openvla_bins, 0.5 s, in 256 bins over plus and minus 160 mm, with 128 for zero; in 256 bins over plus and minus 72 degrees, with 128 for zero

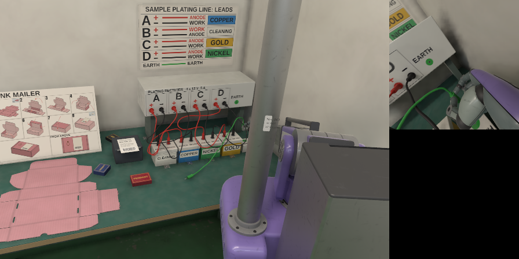R 228 -14 1594, -91 9 39, 34 -34 88, 0, tips 18 37 103, 19 59 105, 7 32 70, -8 29 64, -17 31 56. Base. Camera 819, 5 -88 -47

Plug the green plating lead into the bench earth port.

134 152 118 128 129 132 0 128 127 129 128 128 128 128 128 128 128 128 128 128 128 128 128 128 128
